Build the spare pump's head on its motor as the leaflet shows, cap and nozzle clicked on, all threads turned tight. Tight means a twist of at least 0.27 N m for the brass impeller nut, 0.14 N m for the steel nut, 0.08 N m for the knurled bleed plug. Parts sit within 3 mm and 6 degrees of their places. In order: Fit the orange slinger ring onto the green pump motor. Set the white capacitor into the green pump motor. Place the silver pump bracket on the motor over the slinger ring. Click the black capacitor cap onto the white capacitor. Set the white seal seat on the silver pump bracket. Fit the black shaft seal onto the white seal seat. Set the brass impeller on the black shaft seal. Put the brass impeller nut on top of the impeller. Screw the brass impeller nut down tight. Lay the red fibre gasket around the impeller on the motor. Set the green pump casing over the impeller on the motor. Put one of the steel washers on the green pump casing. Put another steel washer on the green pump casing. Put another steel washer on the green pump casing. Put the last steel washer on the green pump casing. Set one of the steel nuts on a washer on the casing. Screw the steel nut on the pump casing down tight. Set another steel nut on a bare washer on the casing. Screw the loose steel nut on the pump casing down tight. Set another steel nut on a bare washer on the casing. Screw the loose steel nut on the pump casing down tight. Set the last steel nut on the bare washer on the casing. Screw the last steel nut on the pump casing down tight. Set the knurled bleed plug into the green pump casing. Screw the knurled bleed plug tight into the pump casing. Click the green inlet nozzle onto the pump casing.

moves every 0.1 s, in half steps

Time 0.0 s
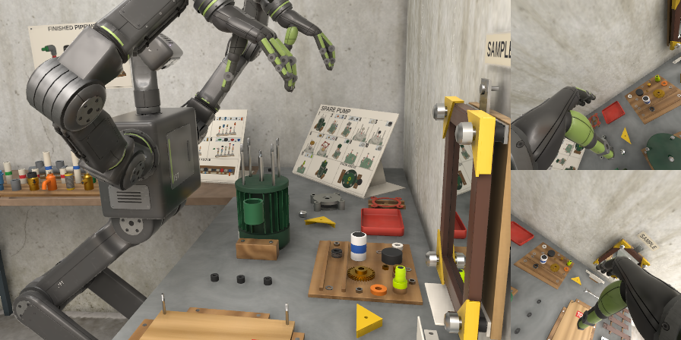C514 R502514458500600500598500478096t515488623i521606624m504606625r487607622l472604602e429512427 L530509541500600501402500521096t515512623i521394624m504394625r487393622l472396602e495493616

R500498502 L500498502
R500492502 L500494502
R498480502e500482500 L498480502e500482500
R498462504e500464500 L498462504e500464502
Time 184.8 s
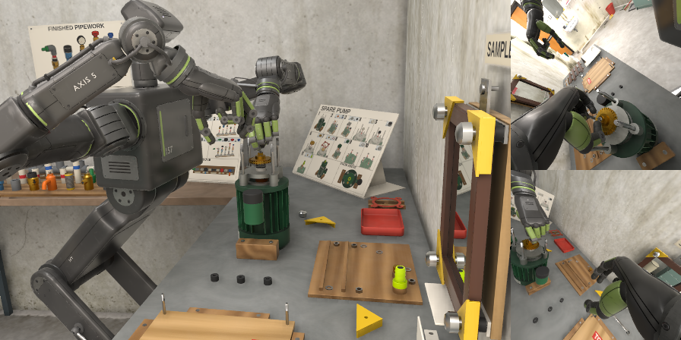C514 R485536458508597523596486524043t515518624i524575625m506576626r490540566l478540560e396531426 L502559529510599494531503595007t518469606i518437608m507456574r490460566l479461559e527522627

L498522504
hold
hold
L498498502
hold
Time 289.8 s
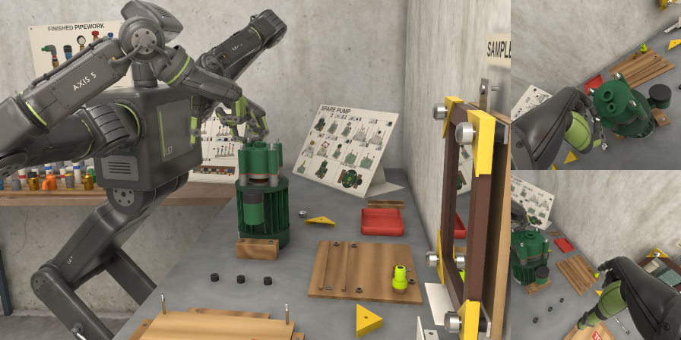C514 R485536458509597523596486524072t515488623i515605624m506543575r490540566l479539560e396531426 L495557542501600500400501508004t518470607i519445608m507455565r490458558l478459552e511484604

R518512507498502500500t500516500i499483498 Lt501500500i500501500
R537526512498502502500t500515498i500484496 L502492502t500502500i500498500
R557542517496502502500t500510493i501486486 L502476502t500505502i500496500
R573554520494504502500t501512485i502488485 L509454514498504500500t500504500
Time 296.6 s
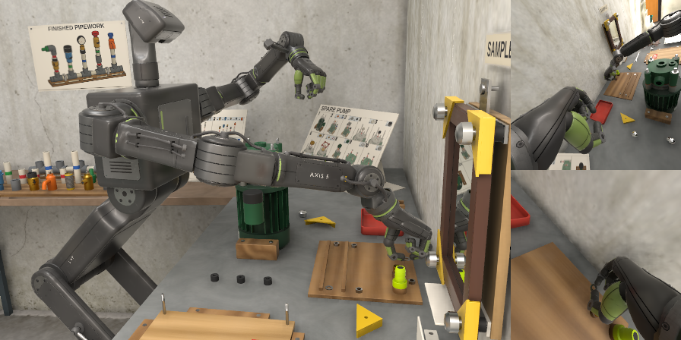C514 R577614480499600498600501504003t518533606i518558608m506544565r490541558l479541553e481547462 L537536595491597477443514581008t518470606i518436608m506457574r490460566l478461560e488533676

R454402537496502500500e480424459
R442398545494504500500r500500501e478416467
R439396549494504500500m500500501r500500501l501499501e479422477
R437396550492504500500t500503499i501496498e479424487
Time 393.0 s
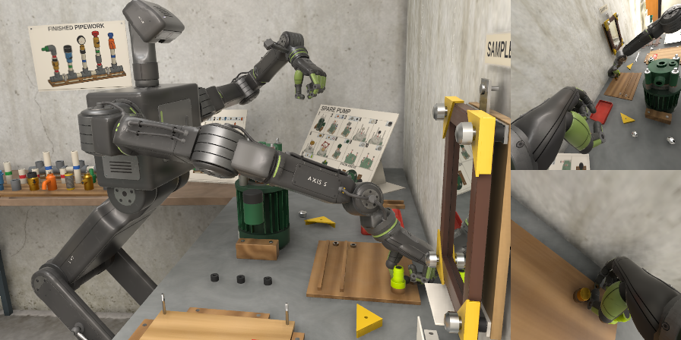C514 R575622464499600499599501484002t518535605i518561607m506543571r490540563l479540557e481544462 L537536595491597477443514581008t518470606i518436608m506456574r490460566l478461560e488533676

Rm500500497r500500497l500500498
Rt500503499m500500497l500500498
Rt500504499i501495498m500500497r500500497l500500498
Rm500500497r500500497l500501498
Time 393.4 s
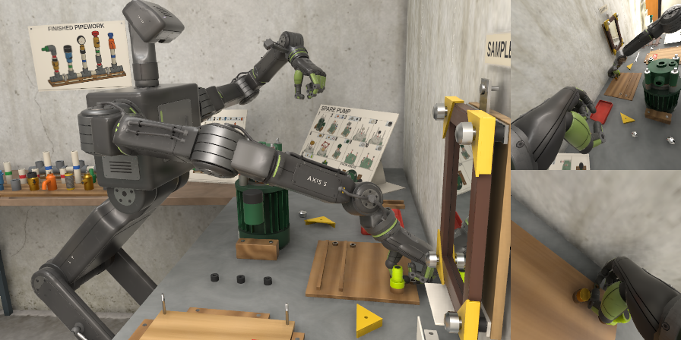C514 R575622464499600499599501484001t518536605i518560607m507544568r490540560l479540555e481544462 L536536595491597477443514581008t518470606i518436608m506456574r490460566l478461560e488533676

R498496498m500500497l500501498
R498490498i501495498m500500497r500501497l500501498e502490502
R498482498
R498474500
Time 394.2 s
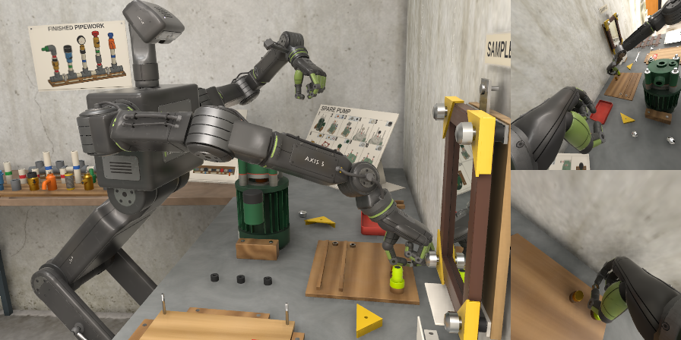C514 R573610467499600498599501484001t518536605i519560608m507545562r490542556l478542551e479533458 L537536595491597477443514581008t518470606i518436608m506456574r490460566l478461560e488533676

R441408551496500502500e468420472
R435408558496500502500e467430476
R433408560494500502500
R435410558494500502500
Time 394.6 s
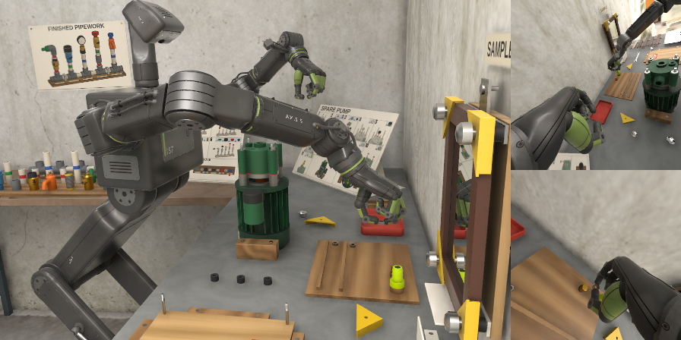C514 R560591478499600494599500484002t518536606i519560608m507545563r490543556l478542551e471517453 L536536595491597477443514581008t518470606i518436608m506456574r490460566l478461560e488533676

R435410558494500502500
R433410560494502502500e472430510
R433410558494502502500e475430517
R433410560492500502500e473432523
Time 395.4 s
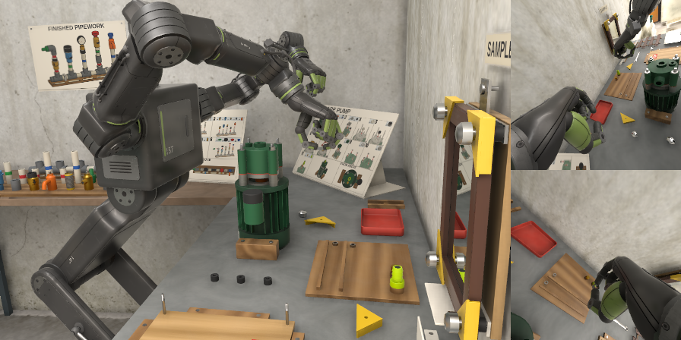C514 R532555505497599484598500482002t518536606i519560608m507545563r490543556l478542551e459489460 L536536595491597477443514581008t518470606i518436608m506456574r490460566l478461560e488533676

R410460581492500502500e485448551
R406476583492500504500e489452557
R406488583494500504500e493458562
R406498583494502502500e496462568
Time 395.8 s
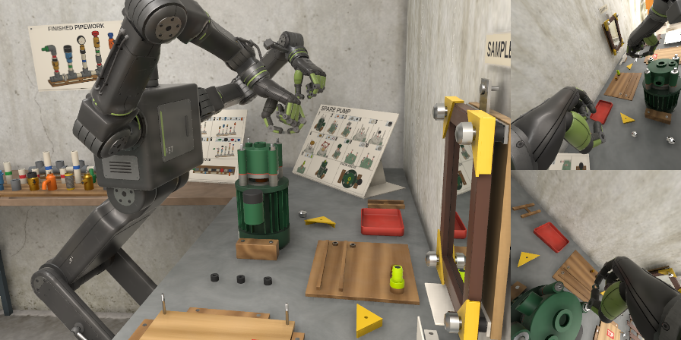C514 R514549522497598479598499481002t518536606i519560608m507545563r490543556l478542551e456479472 L536536595491597477443514581008t518470606i518436608m506456574r490460566l478461560e488533676

R408502581496502502500e496466574
R422504570496500502500e498472568
R437506556e499480558
R460514532498500504500e502492540
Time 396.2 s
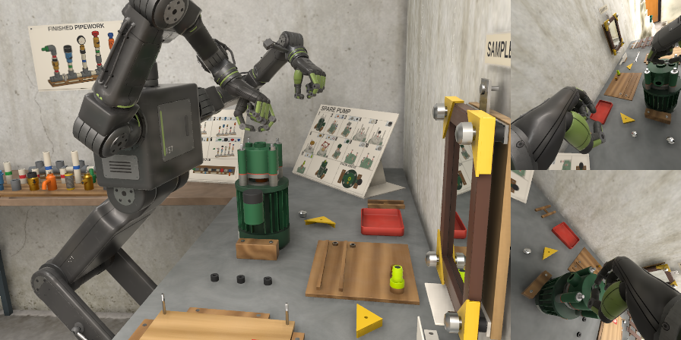C514 R497550538496597475598499481002t518536606i519560608m507545563r490543556l478542551e455473486 L536536595491597477443514581008t518470606i518436608m506456574r490460566l478461560e488533676

R481520513
R494514502
R500504500502500500500
hold
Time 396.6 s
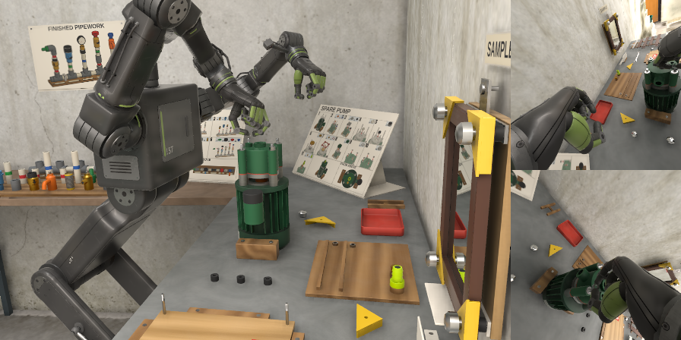C514 R495553540495597475598500481002t518536606i519560608m507545563r490543556l478542551e456473489 L536536595491597477443514581008t518470606i518436608m506456574r490460566l478461560e488533676

R498498498
hold
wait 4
R502498498
hold
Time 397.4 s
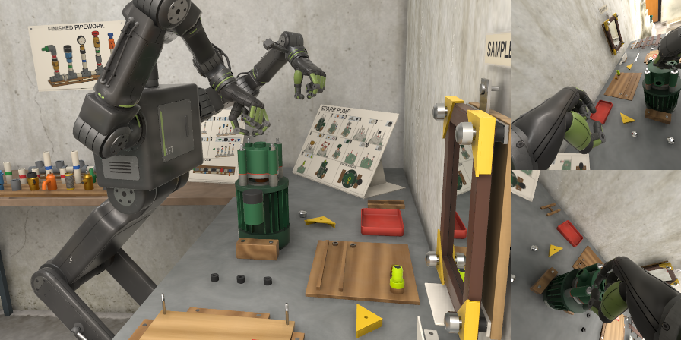C514 R495553540495597475598500481002t518536606i519560608m507545563r490543556l478542551e456473488 L536536595491597477443514581008t518470606i518436608m506456574r490460566l478461560e488533676

hold
hold
R494502496501498488500
R490504497503496478500
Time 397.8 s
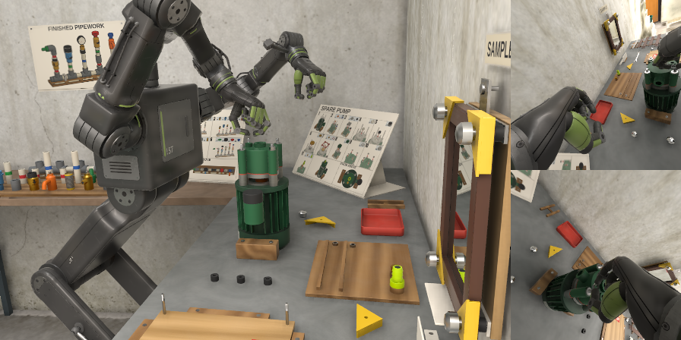C514 R495553540499597476598497481002t518536606i519560608m507545563r490543556l478542551e455472489 L536536595491597477443514581008t518470606i518436608m506456574r490460566l478461560e488533676

R492504496503496484500
R496504496
hold
hold
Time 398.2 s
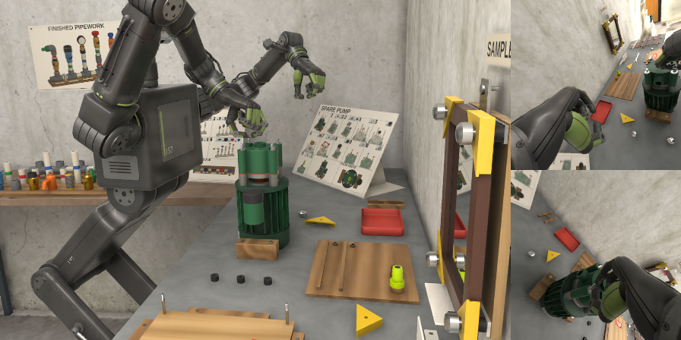C514 R494554539506597477598490483002t518536606i519560608m507545563r490543556l478542551e454471489 L536536595491597477443514581008t518470606i518436608m506456574r490460566l478461560e488533676

hold
hold
hold
R498502496
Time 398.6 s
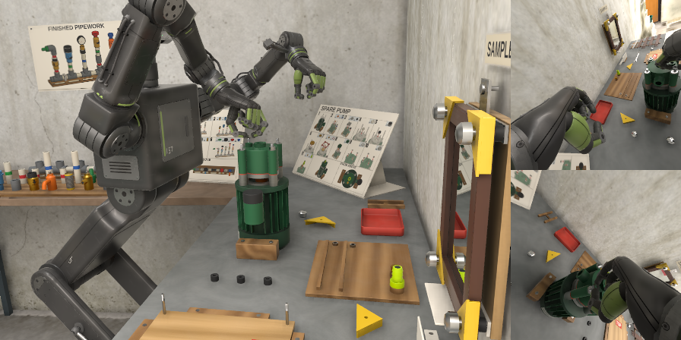C514 R494554539506597477598490483002t518536606i519560608m507545563r490543556l478542551e454471489 L536536595491597477443514581008t518470606i518436608m506456574r490460566l478461560e488533676

hold
R500502494
R500500494502500500500
R500502494506500498500
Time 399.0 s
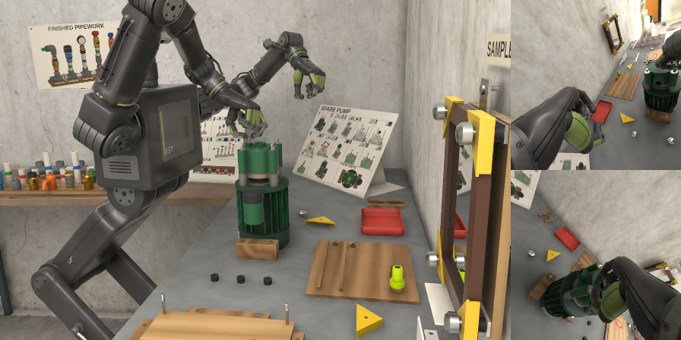C514 R494554539506597477598490483002t518536605i519559608m507545563r490543556l478542551e454472488 L536536595491597477443514581008t518470606i518436608m506456574r490460566l478461560e488533676

R500502494514500497500
R500502496522500497500
R498502496526500495500
R500502496524500495500
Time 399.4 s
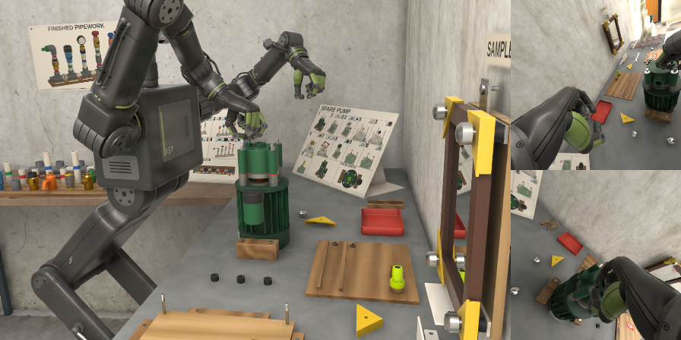C514 R494555539509599491598489481001t518536605i519559608m507545563r490543556l478542551e453473481 L536536595491597477443514581008t518470606i518436608m506456574r490460566l478461560e488533676

R500502498518500497500
R500502498512500499500
R500502498506500500500
hold
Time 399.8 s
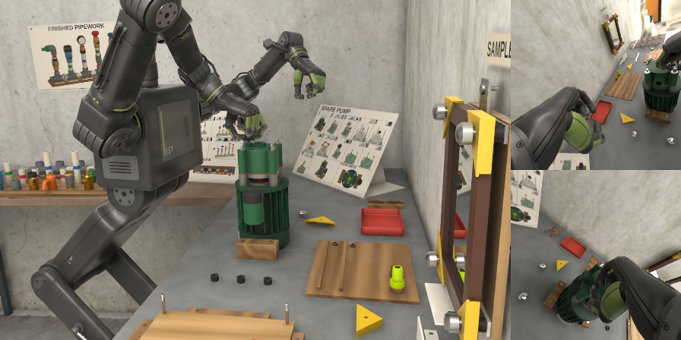C514 R494556539511599501598490480001t518536605i519559608m507545563r490543556l478542551e453475477 L536536595491597477443514581008t518470606i518436608m506456574r490460566l478461560e488533676

hold
R498502498
R498504500
R500504500
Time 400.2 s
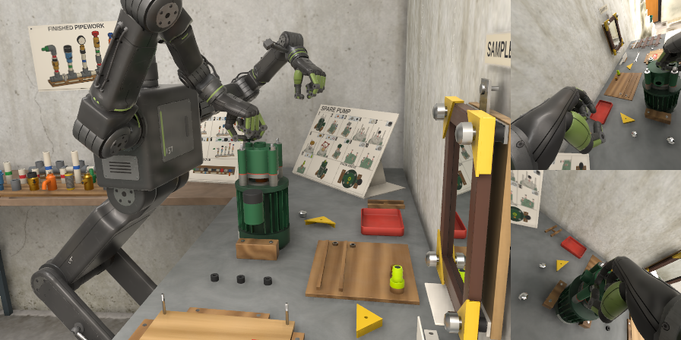C514 R494557539511599500597490480001t518536605i519559608m507545563r490543556l478542551e454475477 L536536595491597477443514581008t518470606i518436608m506456574r490460566l478461560e488533676

R500502498
hold
hold
R500500498500524506500t501506498i500495497e502488534
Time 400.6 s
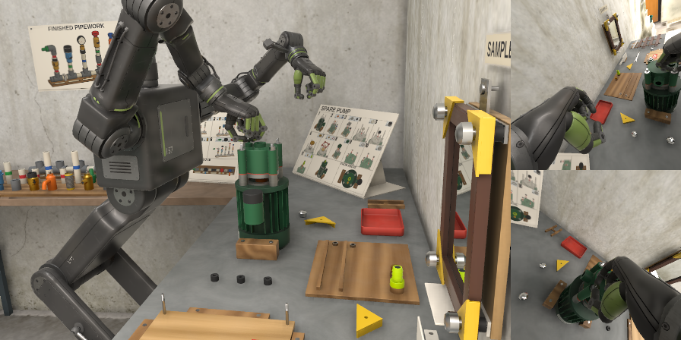C514 R494557539510599500597490479001t518536605i519559608m507545563r490543556l478542551e454475477 L536536595491597477443514581008t518470606i518436608m506456574r490460566l478461560e488533676

R500498498501550512500t502507497i501494496
R500496500501560514500
R500496500501562514500t501507497i501494497
R500496500503584510500e529508562
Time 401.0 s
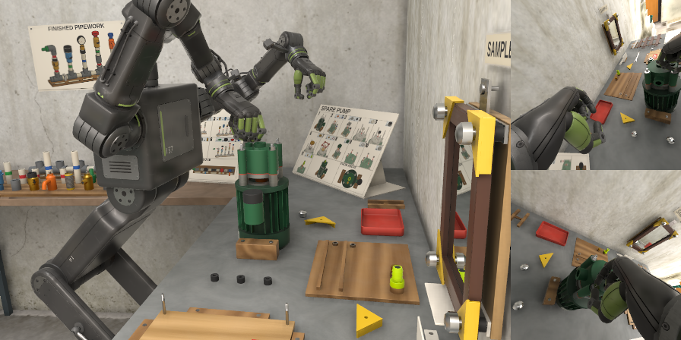C514 R494557540501600499583498444001t519536606i519559607m507545563r490543556l478542551e456473489 L536536595491597477443514581008t518470606i518436608m506456574r490460566l478461560e488533676

R500496500502608504500e567542554
R500494500500618500500e586566539
R500496498500610500500t501505497i501496497e560550535
R500496498500570500500t500502499i500498499
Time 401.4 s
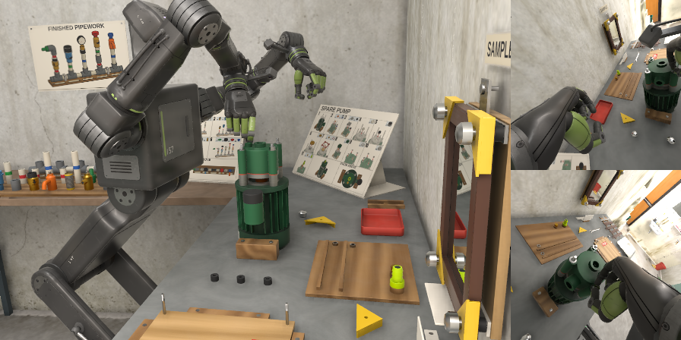C514 R493557540499600499510499401000t518537605i519556607m507545563r490543556l478542551e470482498 L537537595491597477443514581008t518470606i518436608m506456574r490460566l478461560e488533676

R498494498t500498500i499503500
Rt500495501i499505501
Ri499505500m500500501
Rm500499505r500498504l501499504
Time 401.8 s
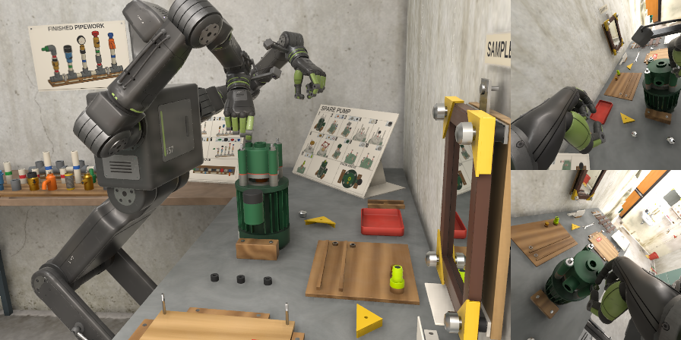C514 R493556540499600499505499400006t518532606i518562608m507545563r490543556l478542551e470482499 L536536595491597477443514581008t518470606i518436608m506456574r490460566l478461560e488533676

Rm500499506r500499505l501498505
Rm500500506r500499505l501498506
R500500500500492500500t499499500m500499505r500499502l501498503
R500500498500452500500m500499504r500500502l500500502
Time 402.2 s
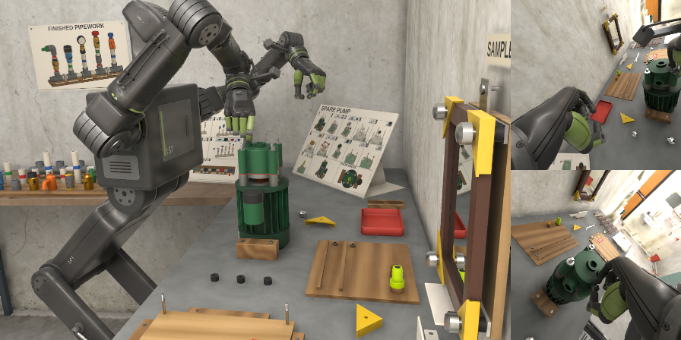C514 R493556540499600499508499400007t518532606i518563608m507544570r490542561l479539557e470483499 L536536595491597477443514581008t518470606i518436608m506456574r490460566l478461560e488533676

R500500496500408500500m500499504r500499504l500500502
R500500494502384498500r500499504
R500498494502380498500
R500498496500380500500
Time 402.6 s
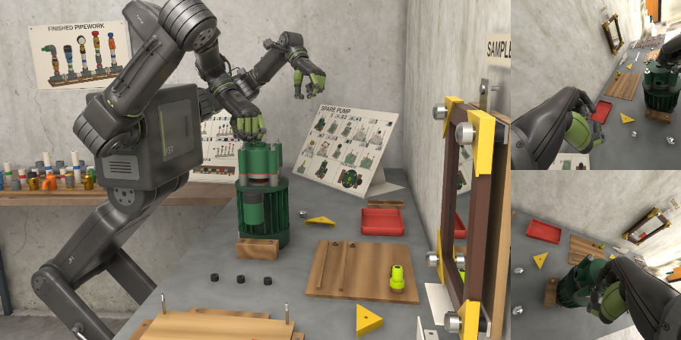C514 R494557539500600499575500434007t517531606i518563608m507543574r490540565l478539559e468484484 L536536595491597477443514581008t518470606i518436608m506456574r490460566l478461560e488533676

R502498500500380500500r500500501e488542390
R502498500500384500500
R500498498500386498500
R500500498500392498500
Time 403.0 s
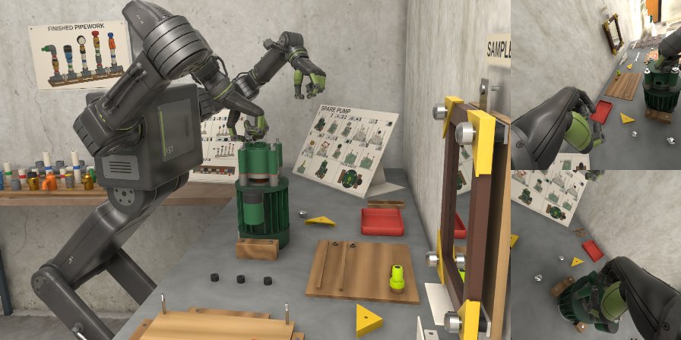C514 R494557540500600499597501525007t517531606i518563608m507543574r490540566l479539559e465497460 L536536595491597477443514581008t518470606i518436608m506456574r490460566l478461560e488533676

R502500498500400500500e484576423
R502498500500410500500
R502498500502424500500
R500498500502436500500
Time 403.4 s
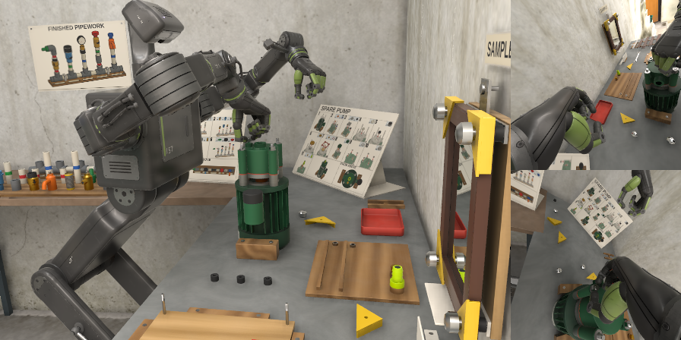C514 R495557540499600499564501577007t517531606i518563608m507543574r490540566l479539559e463511447 L536536595491597477443514581008t518470606i518436608m506456574r490460566l478461560e488533676

R498498500500440500500
R498498500500440498500
R498500500500438498500
R498500498500438500500
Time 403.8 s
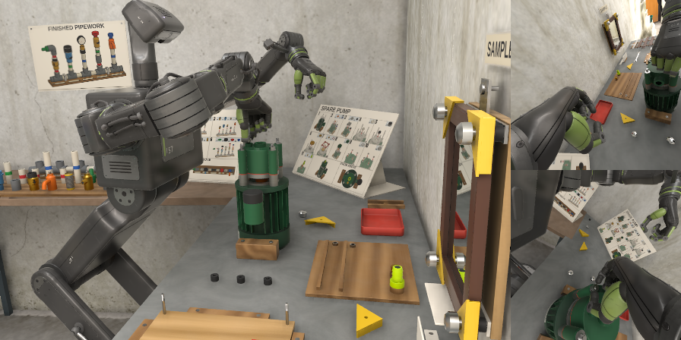C514 R495557540500600499529501596007t517531606i518563608m507543574r490540566l479539559e467521446 L536536595491597477443514581008t518470606i518436608m506456574r490460566l478461560e488533676

R498500500500440500500
R498498500500428500500e536528532
R498498500498406500500
R498500502500388498500
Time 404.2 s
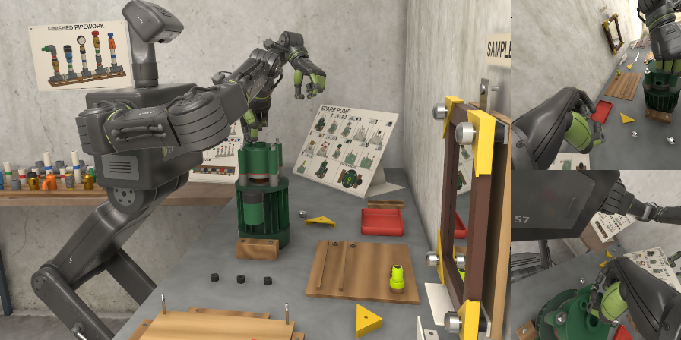C514 R495557541499600499464501593007t517531606i518563608m507543574r490540566l478539559e475529453 L536536595491597477443514581008t518470606i518436608m506456574r490460566l478461560e488533676

R496500502500378498500
R496500500500378500500t500505500i500495500e555502597
R496500500498380500500e543484596
R494498500500402498500i501495500
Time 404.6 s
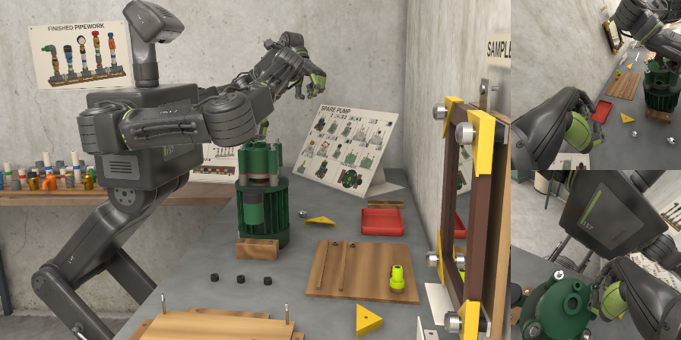C514 R494557541499600499405499531002t517535607i518560608m507543574r490540566l478539559e486531473 L537537595491597477443514581008t518470606i518436608m506456574r490460566l478461560e488533676

R496498498500450498500t500502500i500501500
R498498496498508500500t500499499i500498499
R500500496498568500500t500502497i501495497m500500498r500500498l500500498
R500500496500606498500t501505496i502491495m500500497r500500497l501500497e463494416
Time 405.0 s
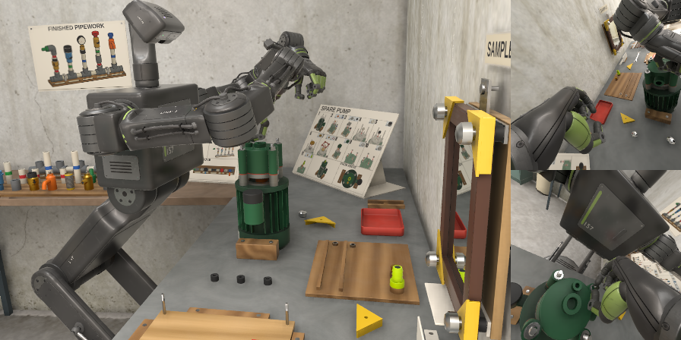C514 R494558541499600499413500549002t517535605i518559608m507543573r490540565l478539558e487531473 L537536595491597477443514581008t518470606i518436608m506456574r490460566l478461560e488533676

R500498496500620498500i501493496m500500497
R500496496502620500500t501506498i501492497m500500497r500500497l501501498e441478407
R500496496502622500500m500500497r500500497l501501498
R500496496502614498500m500500497l500500498
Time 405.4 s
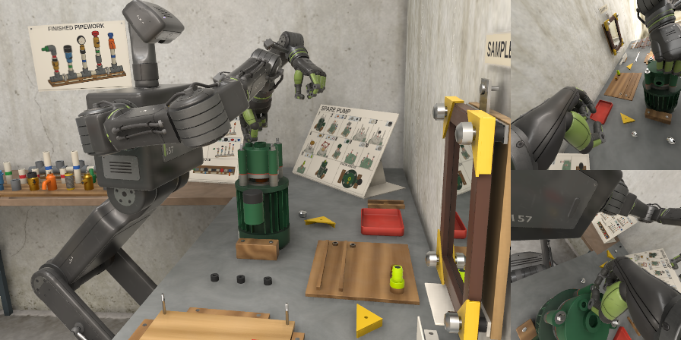C514 R495558541499600498482502598001t517535605i518558608m507543569r490540561l479540555e475527453 L536536595491597477443514581008t518470606i518436608m506456574r490460566l478461560e488533676

R500496496502588498500m500500497r500500497l500500498e449456455
R498496496502570500500m500500497l500500498
R498498498502562500500
R498498498502562498500i502492495m500500497r500501497l500501498
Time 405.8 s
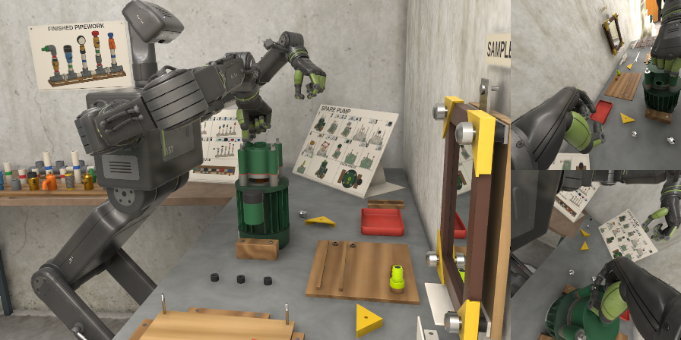C514 R495558540499600498534502594001t517535606i518558608m507544566r490540559l479540553e466518447 L537536595491597477443514581008t518470606i518436608m506456574r490460566l478461560e488533676

R498496498502560498500e474448497
R498496498502560500500
R498496498500560500500m500501499r499501499l500501499
R496496498500566500500
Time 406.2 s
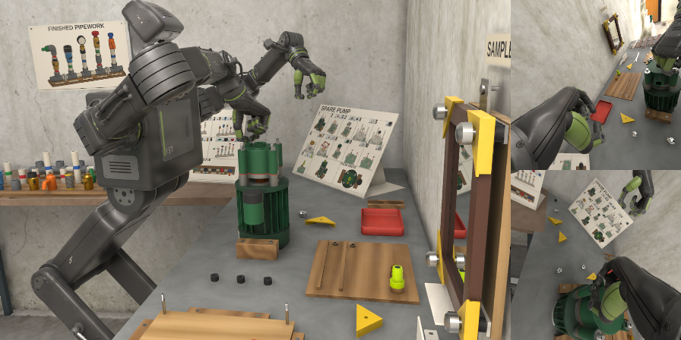C514 R495557540499600498568501574001t517535606i519558608m507544564r490541557l479541551e461507448 L536536595491597477443514581008t518470606i518436608m506456574r490460566l478461560e488533676

R496496498500580500500
R496496498500590500500m500501499r500502499e501422564
R496496498502600500500
R496496498502610500500
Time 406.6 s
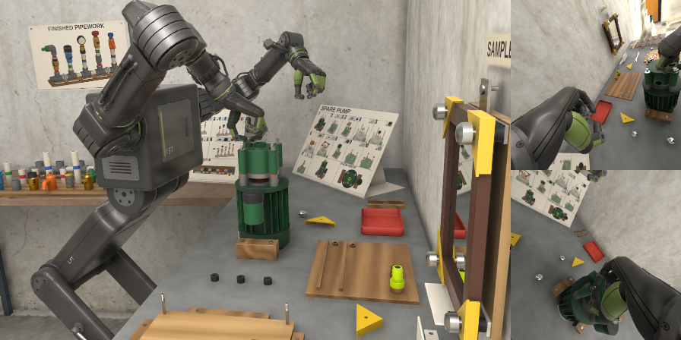C514 R494557539499600499600501508002t517535606i519558608m507545562r490543556l478542551e462492460 L536536595491597477443514581008t518470606i518436608m506456574r490460566l478461560e488533676

R496496500500616500500e513424627
R496496500500620500500
R496496500500620500500
R498496500500622500500e532500600
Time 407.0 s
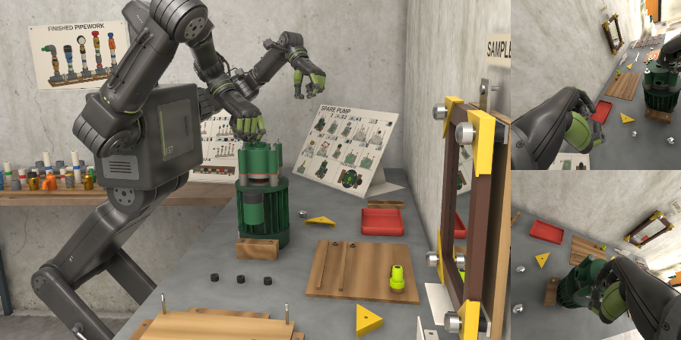C514 R494557540500600499570499429002t517535606i519558608m507545562r490543556l478542551e464480485 L536536595491597477443514581008t518470606i518436608m506456574r490460566l478461560e488533676

R498496500500588500500e537522560
R500496500500538502500
Rt503508497i501491495
R498496498
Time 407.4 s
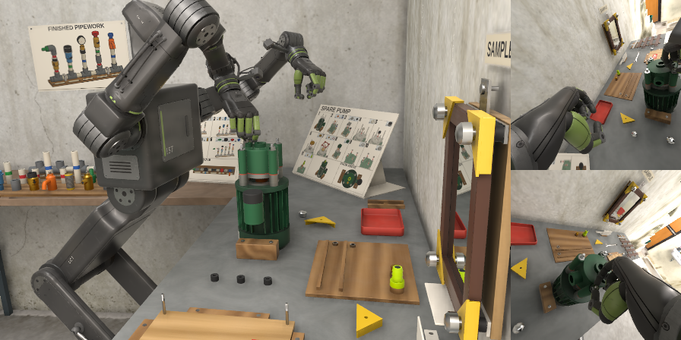C514 R494557540500600499548499412002t517534606i519558608m507545562r490543556l478542551e469482493 L536536595491597477443514581008t518470606i518436608m506456574r490460566l478461560e488533676

R498496498500502502500
R498496500500536502500
R498498500500582502500t501507497i501493495
R498498500500576500500t501503499i501497498
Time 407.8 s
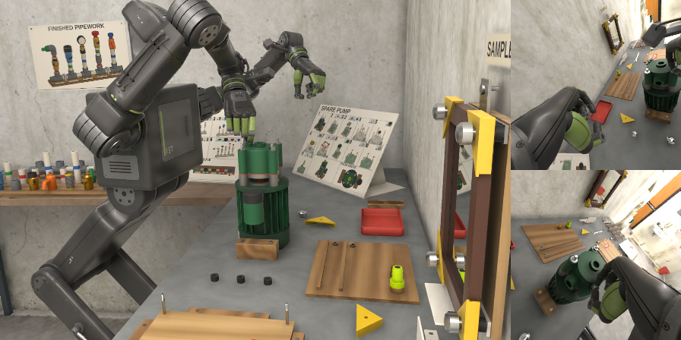C514 R493557540500600499513499401000t518535606i518556608m507545562r490543556l478542551e470483497 L536536595491597477443514581008t518470606i518436608m506456574r490460566l478461560e488533676

R500496498500536500500t500499500i500502500
R498496496t500496501i499504500
Rt500494501i499505500
Rt500497501
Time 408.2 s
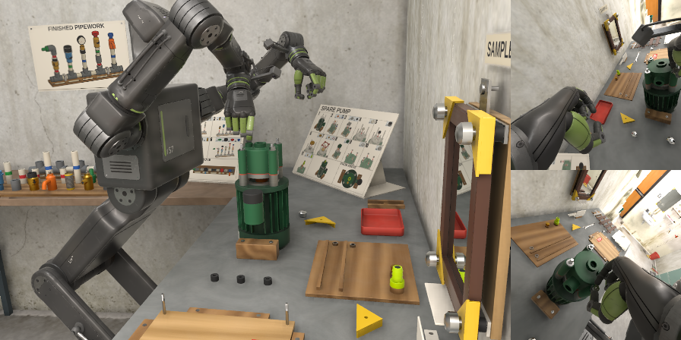C514 R494556540500600499506499400007t518531606i518560609m507545562r490543556l478542551e470483499 L536536595491597477443514581008t518470606i518436608m506456574r490460566l478461560e488533676

Rt500499500i499505500m500500501r500499501l501500501
Ri500503500m500499505r500498505l501499504
Ri500501499m500498507r500497506
Rm500498507r500498506l500499504
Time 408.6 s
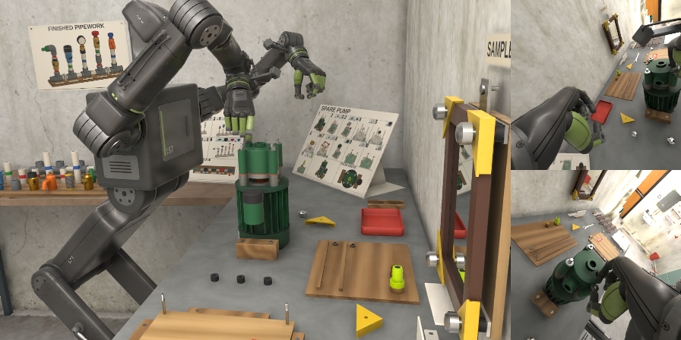C514 R493556540500600499506499400008t518531606i518563608m507544568r490541561l478541555e470483499 L536536595491597477443514581008t518470606i518436608m506456574r490460566l478461560e488533676

R498500500m499500506r500499505l500499504
Rm499500505r500500504l501499504
Rl501499503
hold
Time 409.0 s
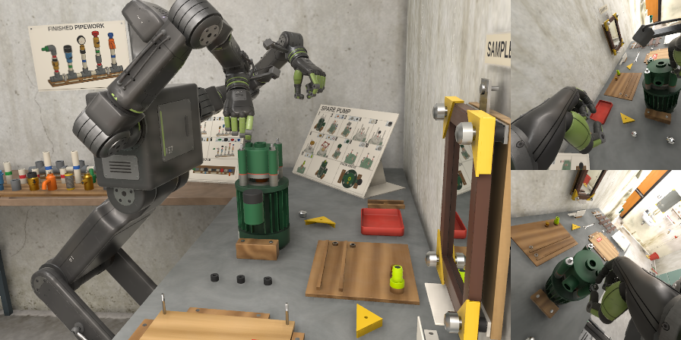C514 R493556540500600499506499400007t518531606i518563608m506543573r490540565l479539559e470483499 L536536595491597477443514581008t518470606i518436608m506456574r490460566l478461560e488533676

hold
hold
R500500496500452500500
R502502496500402500500
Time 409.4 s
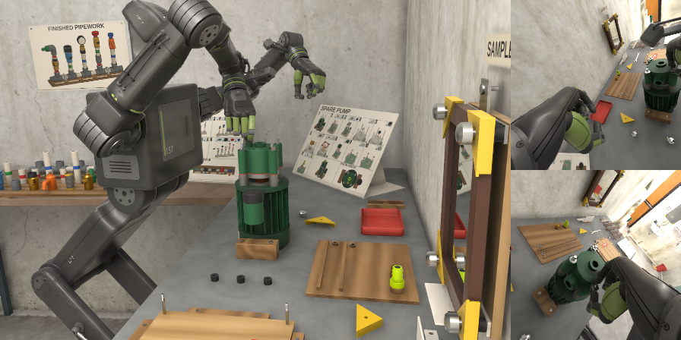C514 R493556540500600499519499402007t518531606i518563608m506543574r490540565l479539559e470483498 L536536595491597477443514581008t518470606i518436608m506456574r490460566l478461560e488533676

R502502494502380500500
R500498494502380500500
R500496496500380500500e488524398
R500498500500380500500
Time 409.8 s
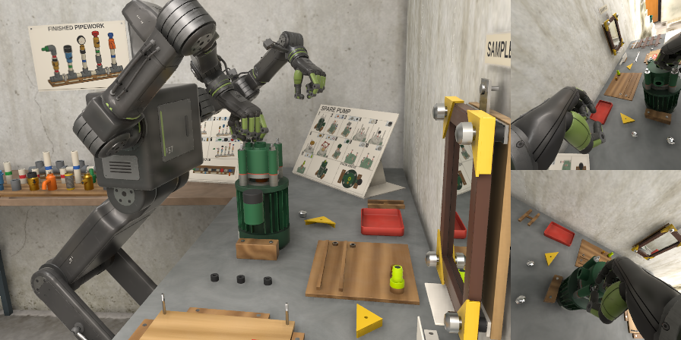C514 R494557540499600499592501462007t518531606i518563608m506543574r490540565l479539559e468486479 L536536595491597477443514581008t518470606i518436608m506456574r490460566l478461560e488533676

R502498500500380498500
R502498498500384498500e482574385
R500500498500392500500
R500500500500400500500
